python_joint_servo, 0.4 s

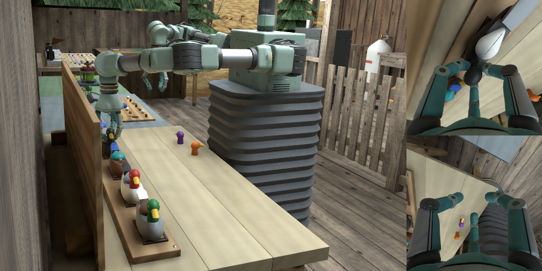R joints 111 77 -102 131 -119 114 23, 340 -362 183, 0 0 -100, -99 13 0, 47, tips 0 -31 147, 27 16 147, -27 16 147. L joints 92 6 -104 56 -109 95 -94, 613 33 93, 0 -1 -100, -41 -91 1, 15, tips 0 15 144, 13 -9 145, -13 -8 145. Torso joints 403. Base. Camera 830 1421 507, -36 -89 -28, -93 36 4
right.servo_j([1.932, 1.342, -1.779, 2.280, -2.073, 1.988, 0.409])
right.gripper.move(0.047)
right.move_thumb(0.000, -0.031, 0.147)
right.move_index(0.027, 0.016, 0.147)
right.move_middle(-0.027, 0.016, 0.147)
left.servo_j([1.612, 0.103, -1.816, 0.980, -1.896, 1.660, -1.642])
left.gripper.move(0.015)
left.move_thumb(0.000, 0.015, 0.144)
left.move_index(0.013, -0.009, 0.145)
left.move_middle(-0.013, -0.008, 0.145)
torso.move(0.403)
base.move(0.000, 0.000, 0.000)

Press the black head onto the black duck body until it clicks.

right.servo_j([1.932, 1.340, -1.779, 2.278, -2.073, 1.988, 0.409])
right.move_thumb(0.000, -0.032, 0.147)
left.servo_j([1.601, 0.100, -1.818, 0.972, -1.898, 1.652, -1.642])
left.gripper.move(0.029)
left.move_thumb(0.000, -0.014, 0.124)
left.move_index(-0.023, 0.013, 0.112)
left.move_middle(0.023, 0.014, 0.111)
